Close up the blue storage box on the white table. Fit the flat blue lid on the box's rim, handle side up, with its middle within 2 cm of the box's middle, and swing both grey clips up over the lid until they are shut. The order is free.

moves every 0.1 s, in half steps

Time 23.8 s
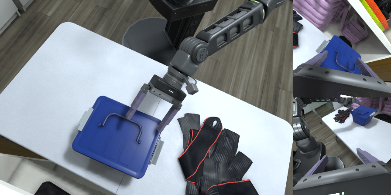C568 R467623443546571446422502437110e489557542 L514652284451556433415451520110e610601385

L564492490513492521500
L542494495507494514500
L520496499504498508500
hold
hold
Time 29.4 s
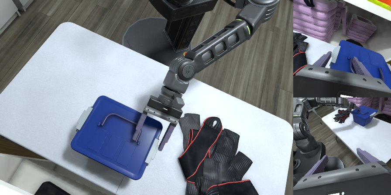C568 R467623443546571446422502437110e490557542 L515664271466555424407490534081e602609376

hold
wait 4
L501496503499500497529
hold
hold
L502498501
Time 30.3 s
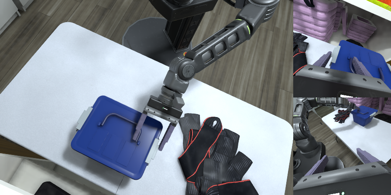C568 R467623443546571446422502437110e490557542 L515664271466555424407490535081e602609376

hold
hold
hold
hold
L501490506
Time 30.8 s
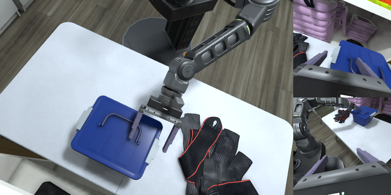C568 R467623443546571446422502437110e490557542 L515664270466555424407491535110e602608376

L506460516
L515432532
L524422555
L531426572
L534430578e541450571
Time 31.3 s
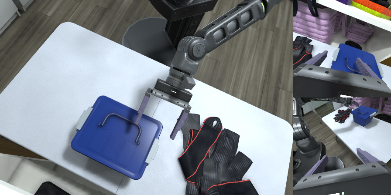C568 R467623443546571446422502437110e489557542 L520648281466555423407491534110e608595386

L532438575
L517464546
L504488515
hold
hold
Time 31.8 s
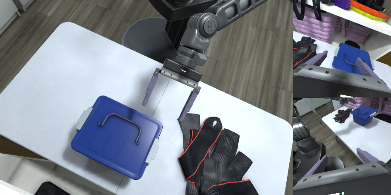C568 R467623443546571446422502437110e490557542 L524640291466555424407491535110e613590396

hold
hold
hold
hold
hold
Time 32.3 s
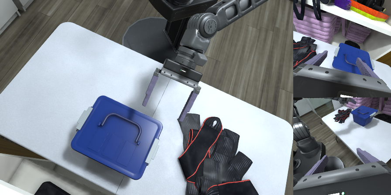C568 R467623443546571446422502437110e490557542 L524640291466555424407491535110e613590396

hold
hold
hold
hold
hold
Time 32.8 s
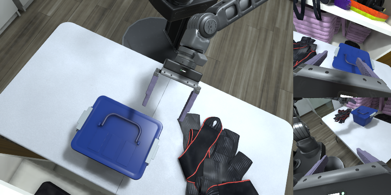C568 R467623443546571446422502437110e490557542 L524640291466555424407491535110e613590396

done
